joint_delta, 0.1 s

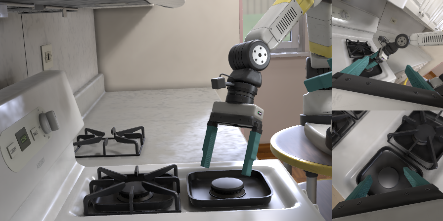R joints -75 47 -31 92 32 29 157, 481 388 970, 27 34 -90, 79 -62 0, 96. L joints 81 13 -5 104 49 107 55, 293 473 1183, 67 -66 -35, -61 -75 24, 110. Camera 593 1373 1307, 2 -98 -20, -100 -1 -5

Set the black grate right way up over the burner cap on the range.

R508462482504486532490460
